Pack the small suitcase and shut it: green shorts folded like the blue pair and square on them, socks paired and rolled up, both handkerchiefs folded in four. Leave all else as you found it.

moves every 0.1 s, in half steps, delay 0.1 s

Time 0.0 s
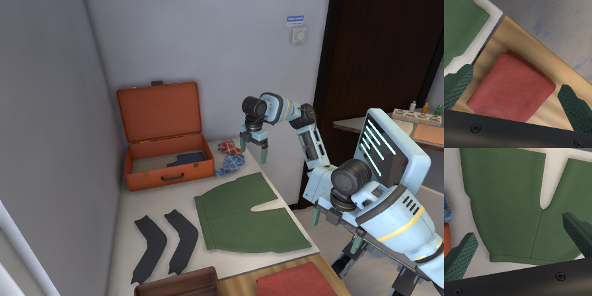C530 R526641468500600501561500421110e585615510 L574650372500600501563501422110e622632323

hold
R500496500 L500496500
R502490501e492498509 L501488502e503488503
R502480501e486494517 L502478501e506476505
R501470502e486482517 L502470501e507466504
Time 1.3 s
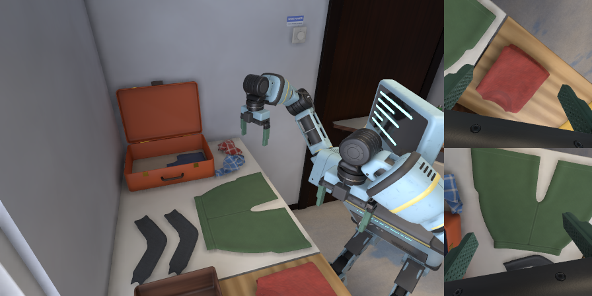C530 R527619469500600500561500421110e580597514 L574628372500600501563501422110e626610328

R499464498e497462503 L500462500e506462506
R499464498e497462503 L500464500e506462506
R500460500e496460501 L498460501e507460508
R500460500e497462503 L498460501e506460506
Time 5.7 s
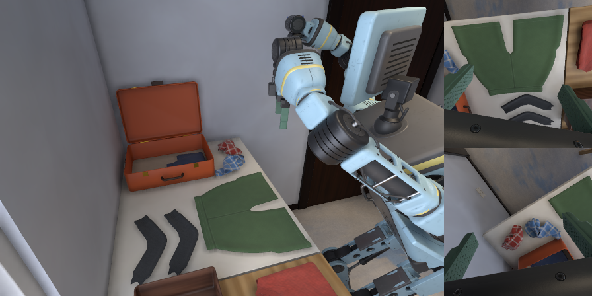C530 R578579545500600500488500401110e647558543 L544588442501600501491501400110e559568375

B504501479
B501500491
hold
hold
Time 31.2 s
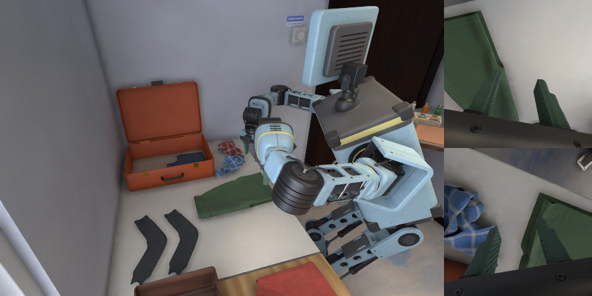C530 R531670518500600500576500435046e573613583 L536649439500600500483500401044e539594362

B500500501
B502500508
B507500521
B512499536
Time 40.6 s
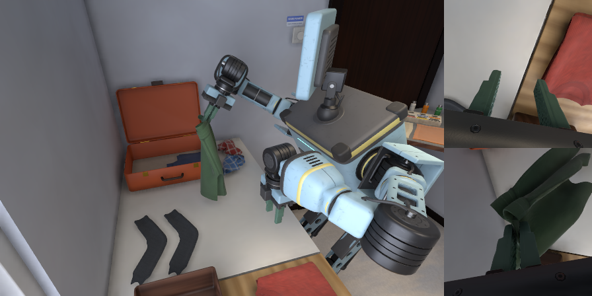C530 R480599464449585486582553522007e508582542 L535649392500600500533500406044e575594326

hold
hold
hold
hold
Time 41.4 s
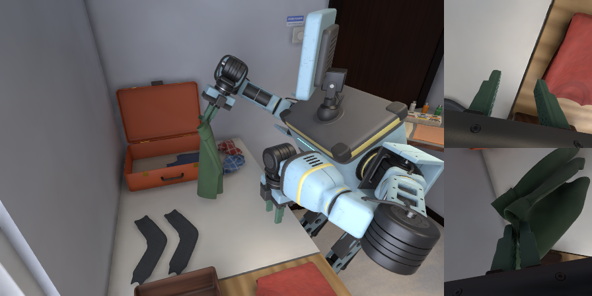C530 R480599464449585486582553522007e508582542 L535649392500600500533500406044e575594326

hold
hold
hold
hold
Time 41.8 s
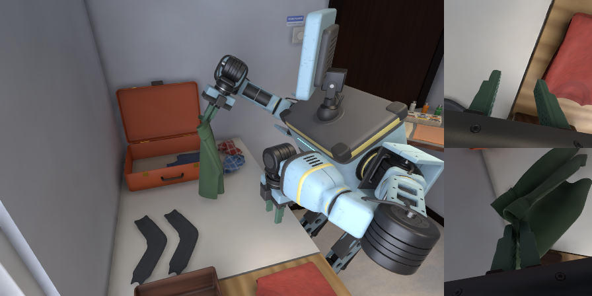C530 R480599464449585486582553522007e508582542 L535649392500600500533500406044e575594326

hold
hold
hold
hold
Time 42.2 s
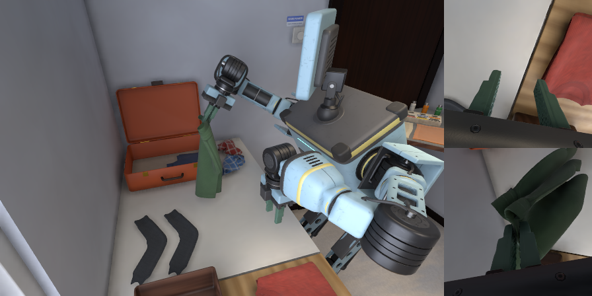C530 R480599464449585486582553522007e508582542 L535649392500600500533500406044e575594326

hold
hold
hold
hold
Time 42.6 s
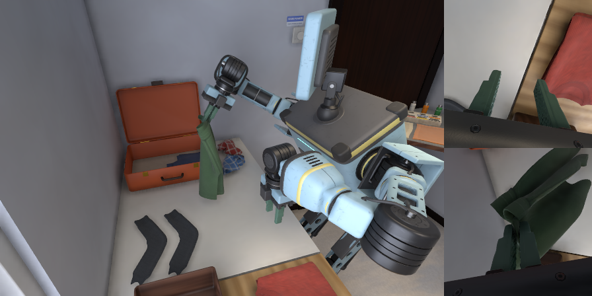C530 R480599464449585486582553522007e508582542 L535649392500600500533500406044e575594326

hold
hold
hold
hold
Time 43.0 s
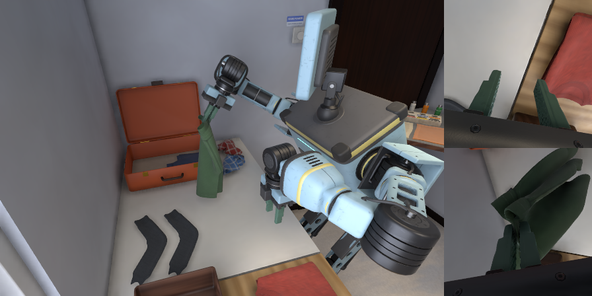C530 R480599464449585486582553522007e508582542 L535649392500600500533500406044e575594326

hold
hold
hold
hold
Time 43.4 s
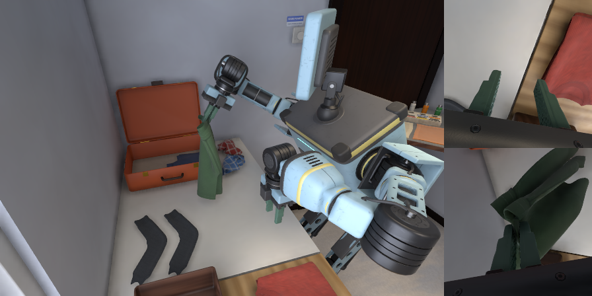C530 R480599464449585486582553522007e508582542 L535649392500600500533500406044e575594326

hold
hold
hold
hold
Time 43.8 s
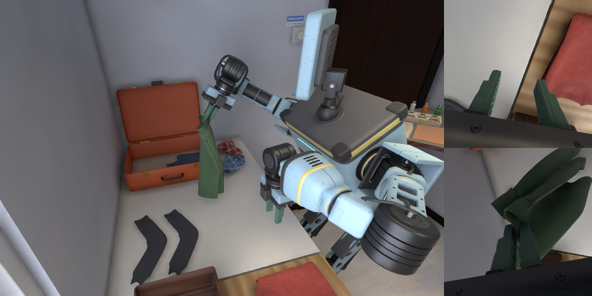C530 R480599464449585486582553522007e508582542 L535649392500600500533500406044e575594326

hold
hold
hold
hold
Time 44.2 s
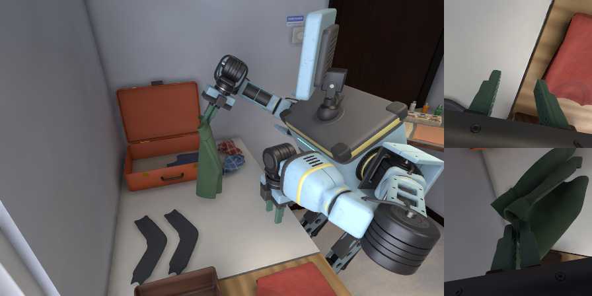C530 R480599464449585486582553522007e508582542 L535649392500600500533500406044e575594326

hold
hold
hold
hold
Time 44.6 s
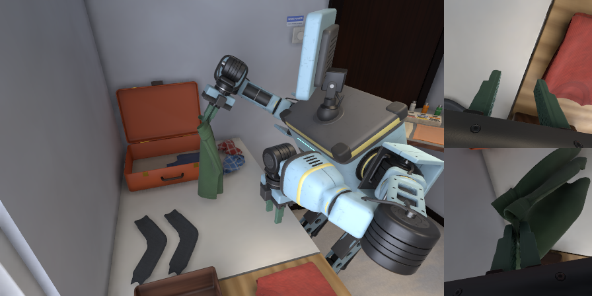C530 R480599464449585486582553522007e508582542 L535649392500600500533500406044e575594326

hold
hold
hold
hold
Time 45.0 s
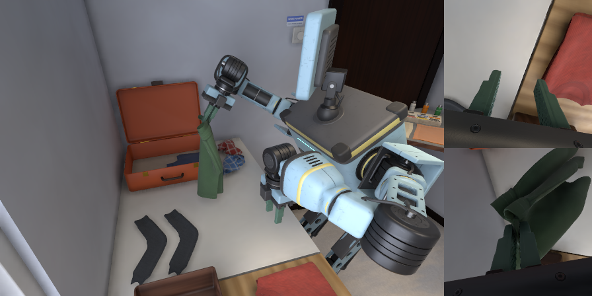C530 R480599464449585486582553522007e508582542 L535649392500600500533500406044e575594326

hold
hold
hold
hold
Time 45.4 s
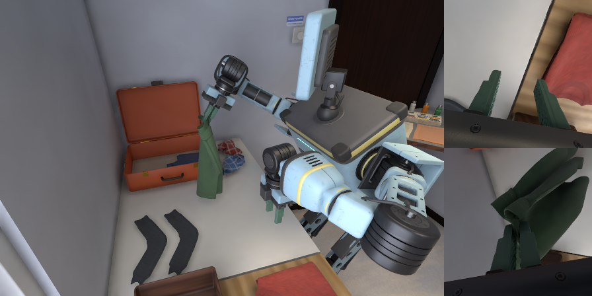C530 R480599464449585486582553522007e508582542 L535649392500600500533500406044e575594326

hold
hold
hold
hold
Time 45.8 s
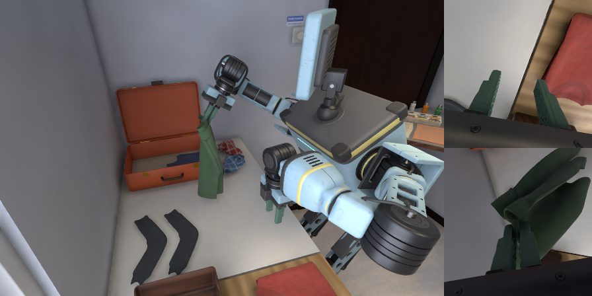C530 R480599464449585486582553522007e508582542 L535649392500600500533500406044e575594326

hold
hold
hold
hold
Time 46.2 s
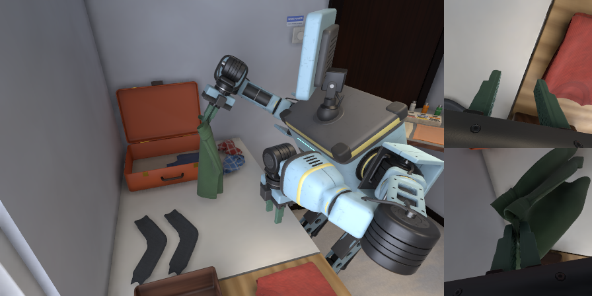C530 R480599464449585486582553522007e508582542 L535649392500600500533500406044e575594326

hold
hold
hold
hold
hold
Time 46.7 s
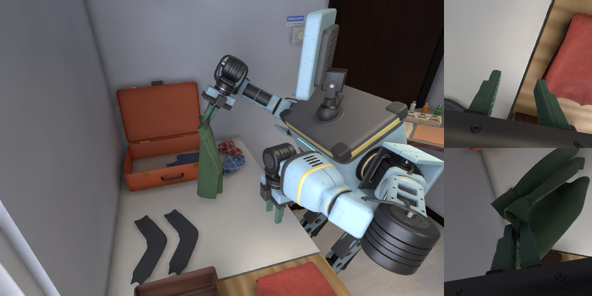C530 R480599464449585486582553522007e508582542 L535649392500600500533500406044e575594326

hold
hold
hold
hold
hold
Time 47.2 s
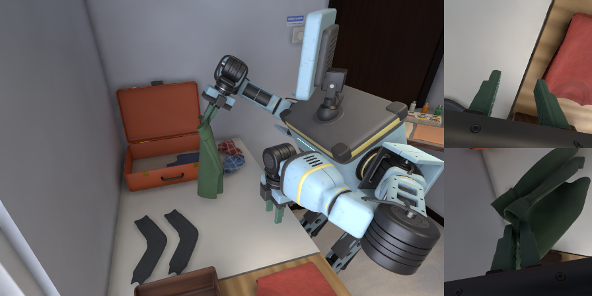C530 R480599464449585486582553522007e508582542 L535649392500600500533500406044e575594326

hold
R500490500501500496500
R499480502501500491500
R495472506502500487500
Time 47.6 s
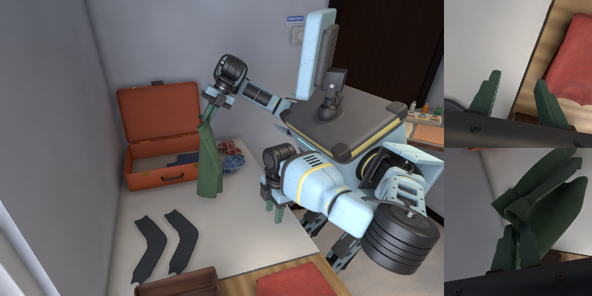C530 R480597464452587487584550522007e508581542 L535649392500600500533500406044e575594326

R494468508505500484500
R493466511505500482500
R493468511505500482500
R491470513505500482500
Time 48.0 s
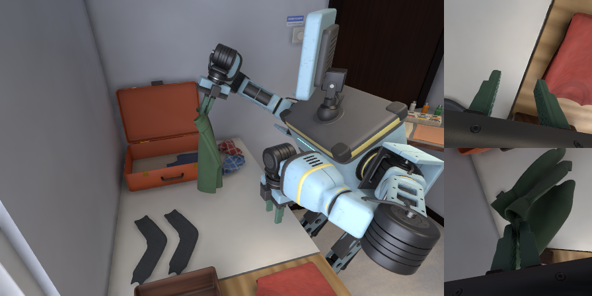C530 R478590466464593490590538524007e508578538 L535649392500600500533500406044e575594326

R490472516505500484500
R489472518505500484500
R486472521505500482500e509476487
R484472524504500484500e517466493
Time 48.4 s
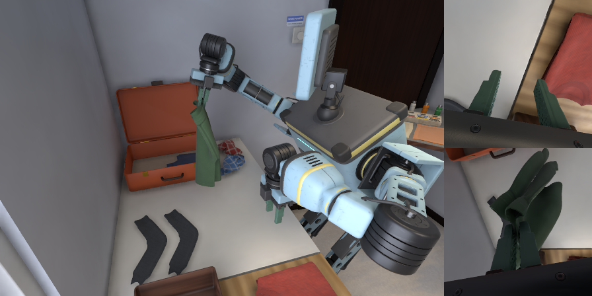C530 R475584470476597494594524525006e508575534 L535649392500600500533500406044e575594326

R481472527504500486500e524460497
R482476529504500486500e525460494
R480476529502500487500e525462492
R480480531502500487500e524464491
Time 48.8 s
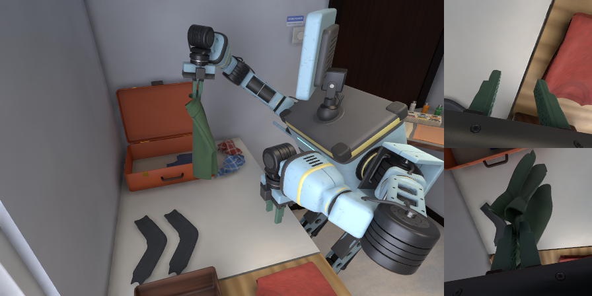C530 R471579476487599496596513525006e514566533 L535649392500600500533500406044e575594326

R481482533503500489500e522466489
R483486528503500491500e519472486
R487490521e511480488
R495494510501500498500e508488493
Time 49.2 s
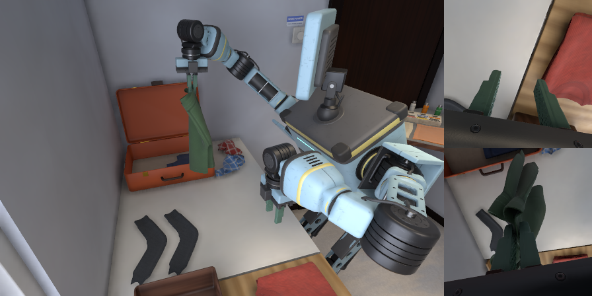C530 R467576482494600498597506525006e518561530 L535649392500600500533500406044e575594326

hold
R500500500
hold
hold
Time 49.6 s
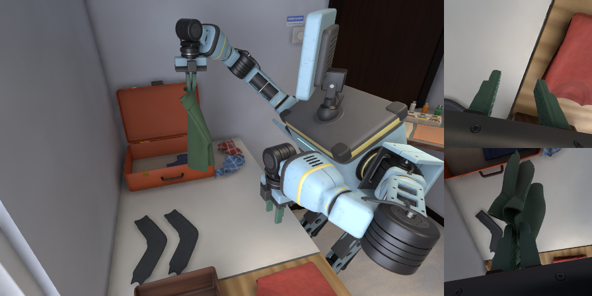C530 R467576483495600498597506526006e518560530 L535649392500600500533500406044e575594326

hold
hold
hold
hold
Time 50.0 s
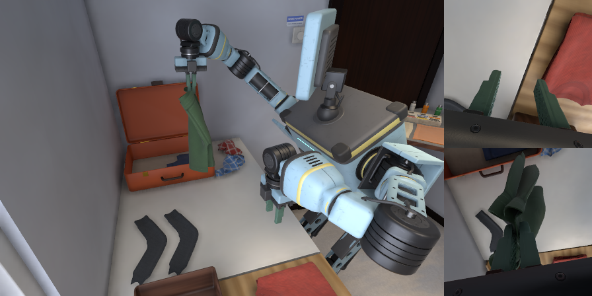C530 R467576482495600498597506525006e518560530 L535649392500600500533500406044e575594326

hold
hold
hold
hold
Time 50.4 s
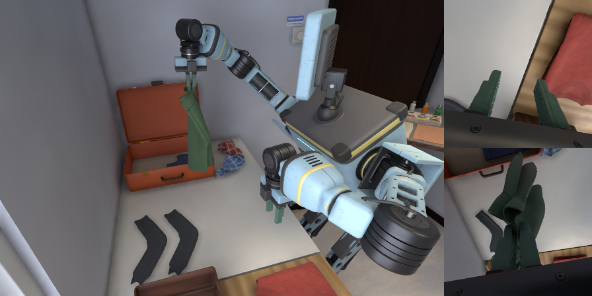C530 R467576482495600499597506525006e518560530 L535649392500600500533500406044e575594326

hold
hold
hold
hold
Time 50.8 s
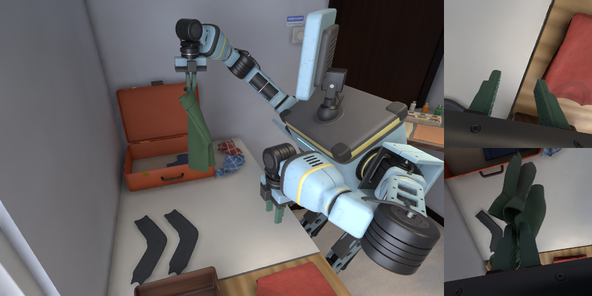C530 R467576483495600498597506525006e518560530 L535649392500600500533500406044e575594326

hold
hold
hold
hold
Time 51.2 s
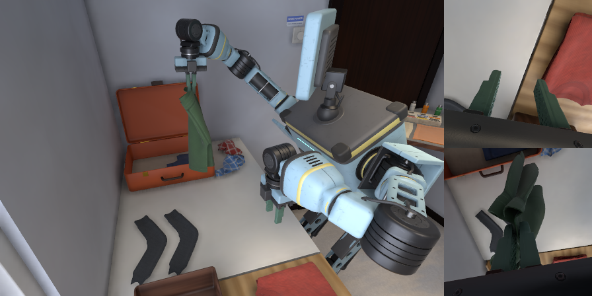C530 R467576483495600498597506525006e518560530 L535649392500600500533500406044e575594326

hold
R499508490
R498516480
R498526471
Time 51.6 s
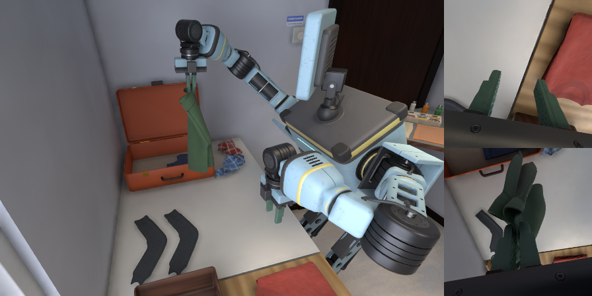C530 R467578480494600498597506526006e517560529 L535649392500600500533500406044e575594326

R496532468
R495534464
R497532463499500502500
R497534463
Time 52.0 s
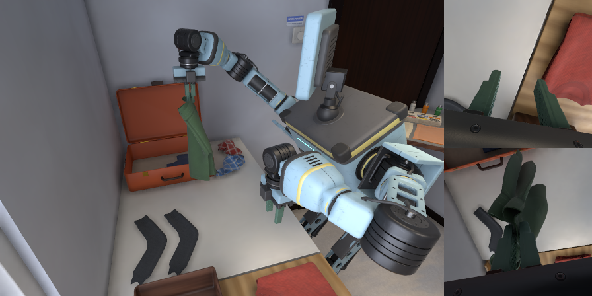C530 R466585473494600498596506526006e515563527 L535649392500600500533500406044e575594326

R498534467e493504492
R499536469
R499538469501500502500
R500542473499500502500
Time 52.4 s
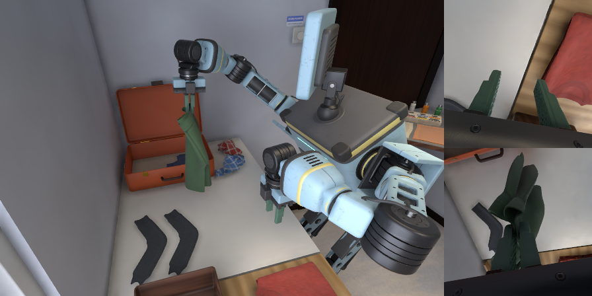C530 R466593466493600498596507526006e513564525 L535649392500600500533500406044e575594326

R501542477499500502500
R502544485
R505544488e494512508
R505546490e497510509
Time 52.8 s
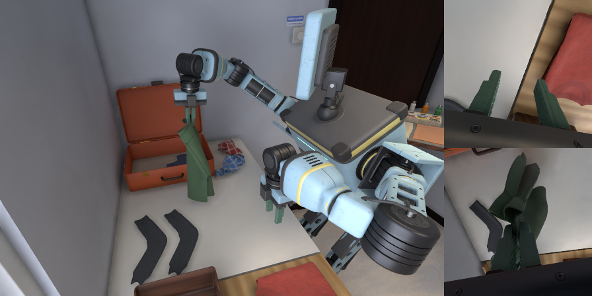C530 R466603462492600498596509526006e511568527 L535649392500600500533500406044e575594326

R510546493
R511548497e488524516
R513546500e485532519
R520544504
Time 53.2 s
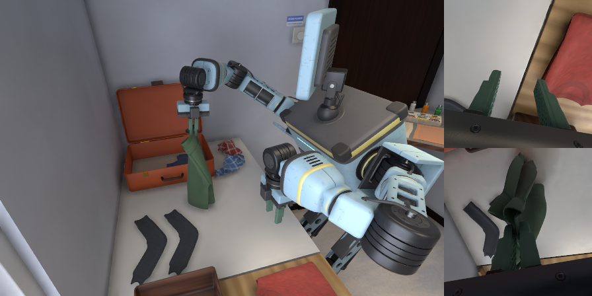C530 R469613461492600498596509526006e509572530 L535649392500600500533500406044e575594326

R530538508
R536532510
R539528511e498518528
R539526511e496524526
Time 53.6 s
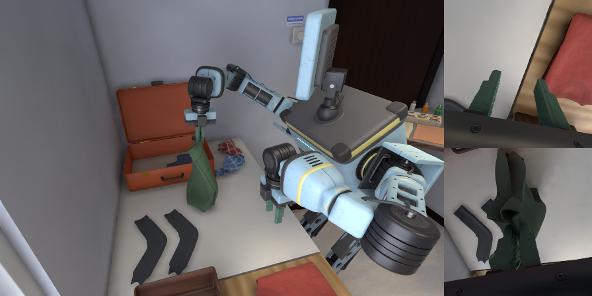C530 R476621463491600497596509526006e508576536 L535649392500600500533500406044e575594326

R541526511e499518525
R541524512e503512524
R543524512
R543524510
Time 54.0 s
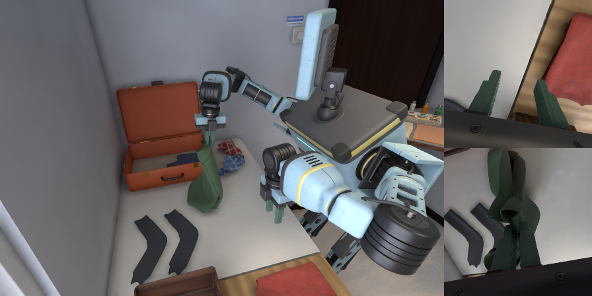C530 R485626465491600497596509526006e509579541 L535649392500600500533500406044e575594326

R541524511
R541526511
R541526511501500498500
R543526510e496522514
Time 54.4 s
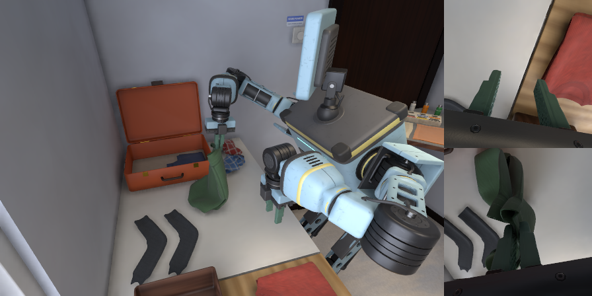C530 R494632468492600498596508526006e510581545 L535649392500600500533500406044e575594326

R541524512501500498500
R541524512
R543524512501500498500
R543524512501500496500
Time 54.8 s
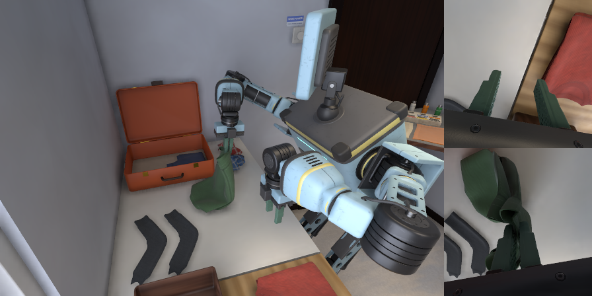C530 R503637470493600498596507526006e509585548 L535649392500600500533500406044e575594326

R541522511
R534518508
R525512507
R513506502
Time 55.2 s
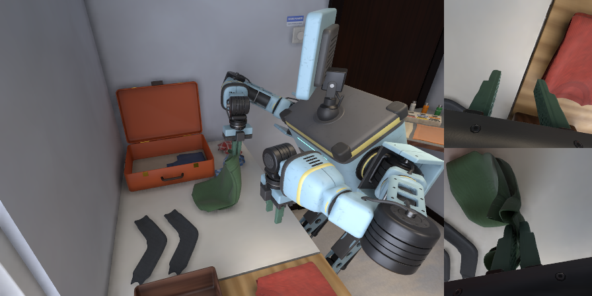C530 R511641472494600498596506526006e510586550 L535649392500600500533500406044e575594326

hold
hold
hold
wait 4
R502500501501500498500
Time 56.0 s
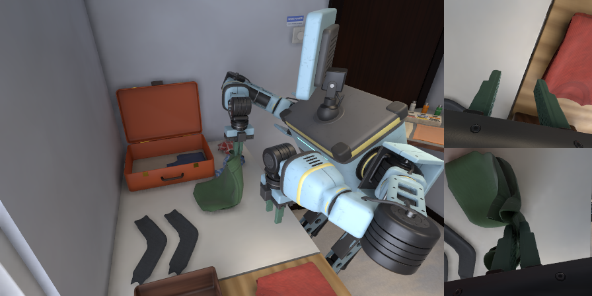C530 R511641472495600498596506526006e510586550 L535649392500600500533500406044e575594326

R509500503503500495500
R518502505503500491500
R530506508502500487500
R536506510503500482500e502500501
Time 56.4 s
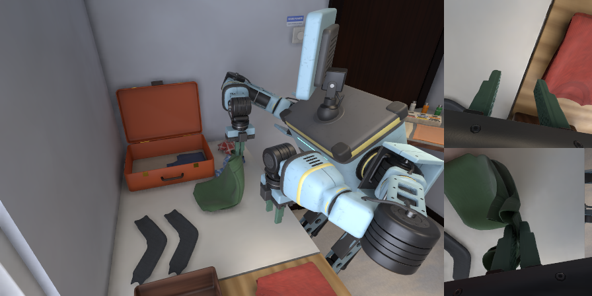C530 R515642473501600500597499526006e510587550 L535649392500600500533500406044e575594326

R536506510504500480500
R538506509506500479500
R538506509505500482500
R541506511505500482500
